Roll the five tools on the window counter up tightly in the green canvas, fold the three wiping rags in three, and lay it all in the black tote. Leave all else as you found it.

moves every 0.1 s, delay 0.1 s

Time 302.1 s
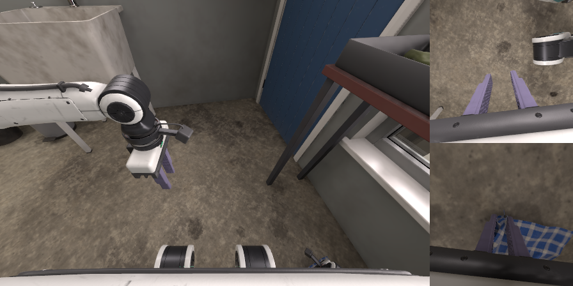C548 R613744243501600500591499542021e587609221 L467600299500600500499500400040e393531285 E500549

hold
R497502498500501501494
hold
hold
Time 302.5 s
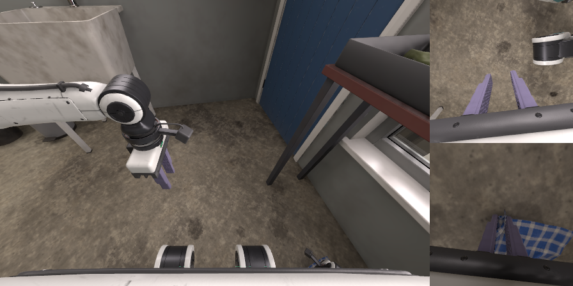C548 R613744242501600500591499542016e587609221 L467600299500600500499500400040e393530285 E500549

hold
R497502498499500501492
R497502498499500501492
hold
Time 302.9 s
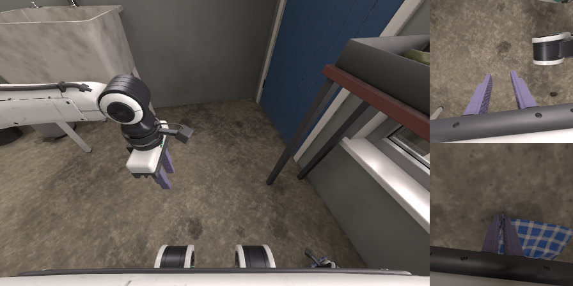C548 R613744242500600500591500542007e587609221 L467600299500600500499500400040e393530285 E500549

R497502499500500501495
hold
hold
hold
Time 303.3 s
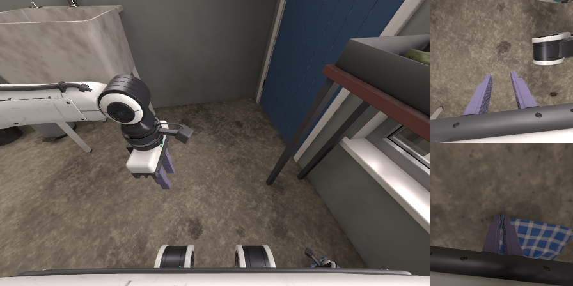C548 R613744242500600500591500542004e587609222 L467600299500600500499500400040e393531285 E500549

hold
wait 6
R496493499
R496484499
R499478500
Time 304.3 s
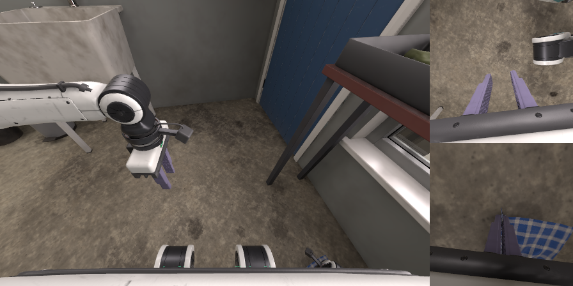C548 R612742242500600499591500542004e587609218 L467599299500600500499500400040e393530285 E500549

R498476502501499500500
R495476502500496500500
R490475503500494500500e500492473
R484474504500493500500
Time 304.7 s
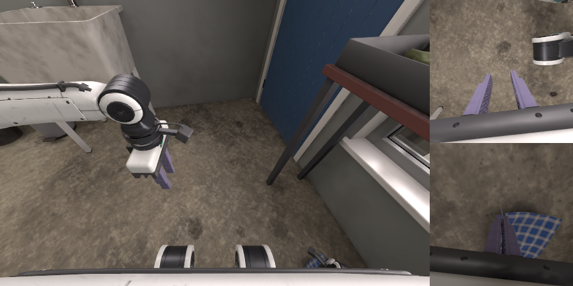C548 R610731243500600500589500545004e589605203 L467599299500600500499500400040e393530285 E500549

R479474503500493500500
R477474503500492501500
R477474503500493501500
R479473503500496501500
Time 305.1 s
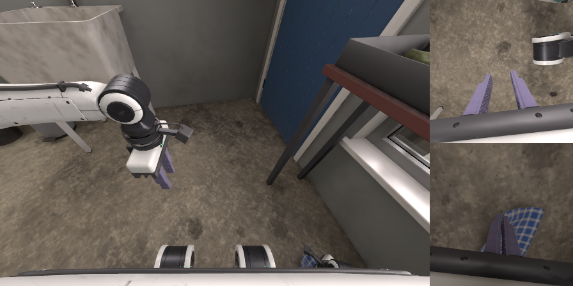C548 R602719244500600500584500555004e589601192 L467599299500600500499500400040e393530285 E500549

R481473502
R483473502500499500500
R485474501
R491484501
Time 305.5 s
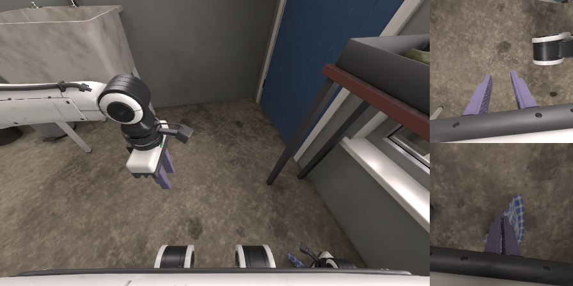C548 R593707246500600500582500557004e588598184 L467599299500600500499500400040e393530285 E500549

hold
R499500500
hold
hold
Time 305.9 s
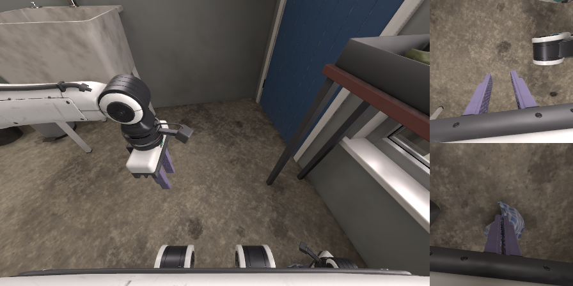C548 R592704246500600500582500557004e587597182 L467599299500600500499500400040e393530285 E500549

hold
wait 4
L500499500
R500497500 L500497500
R500493500e497494500 L500493500e500492500
